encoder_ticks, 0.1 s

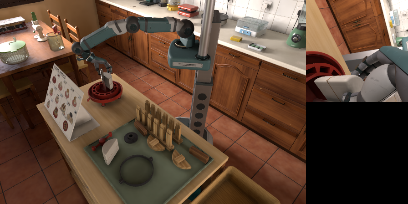R joints -23 74 40 108 140, 561 221 982, -33 28 -90, -59 -81 -4, 35, tips 16 22 124, 21 70 125, 4 76 126. Torso joints 748. Base. Camera 22 1352 1715, 15 -76 -63, -98 -17 -2
1789,2890,2500,3279,3639,35,16,22,124,21,70,125,4,76,126,748,0,0,2048

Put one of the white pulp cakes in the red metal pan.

1790,2895,2498,3276,3638,20,17,48,116,20,52,120,5,67,123,748,0,0,2048
